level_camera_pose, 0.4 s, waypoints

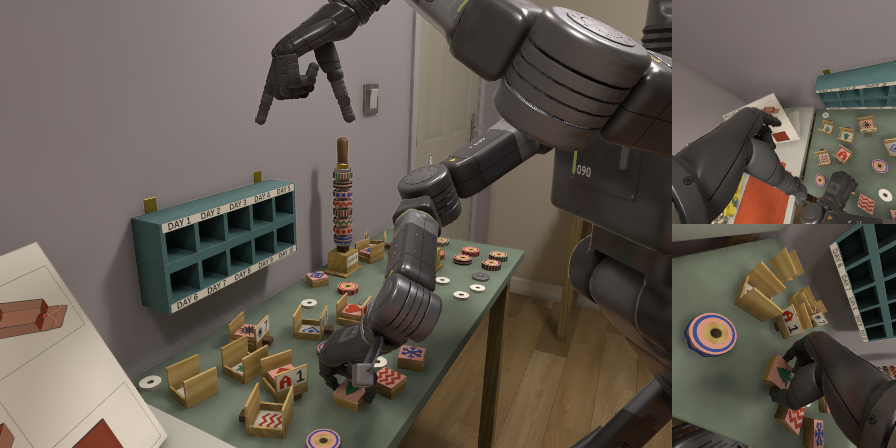R 20 478 669, 15 95 27, -87 0 50, 25, tips 15 19 124, 16 74 126, 6 43 73, -10 40 65, -21 39 59. L -42 49 666, 0 100 0, 99 0 15, 72, tips 15 12 123, 15 -106 124, 6 -43 74, -10 -40 66, -21 -39 59. Base. Camera 499, 0 29 96, 100 1 0
R505619417515595527413500550025t500500500i500500500m500500500r500500500l500500500 L490512416500600500599500515072t500500500i500500500m500500500r500500500l500500500 B500500500

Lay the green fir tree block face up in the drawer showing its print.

R505614417515595527413500549009t501516497i501485497m500500496r500500496l501500496
